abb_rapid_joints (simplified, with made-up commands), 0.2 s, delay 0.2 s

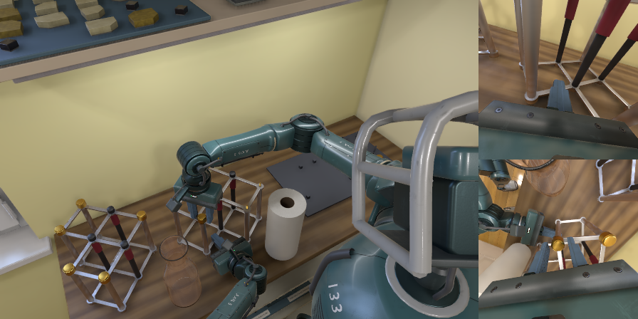R joints 83 27 -80 88 -96 97 -41, 497 -101 187, 0 0 -100, 98 20 0, 36. L joints 54 1 -107 79 -26 -62 -75, 494 -144 26, 88 -39 -29, -40 -92 0, 0. Torso joints 326. Base. Camera 123 308 906, 38 -62 -69, -85 -52 -1
T_ROB_R: MoveAbsJ [83.3,26.7,-79.9,88.1,-96.1,96.9,-41.3], v10, fine, tool0;
T_ROB_R: g_MoveTo 35.9;
T_ROB_L: MoveAbsJ [53.7,0.6,-107.0,78.5,-25.9,-62.4,-74.6], v10, fine, tool0;
T_ROB_L: g_MoveTo 0.0;
Set_torso [325.7];
Set_base [0.0,0.0,0.0];

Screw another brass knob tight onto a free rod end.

T_ROB_R: MoveAbsJ [84.2,26.9,-81.4,88.2,-95.4,95.8,-94.3], v30, fine, tool0;
T_ROB_L: MoveAbsJ [53.5,0.6,-107.2,78.0,-24.6,-61.8,-75.0], v40, fine, tool0;
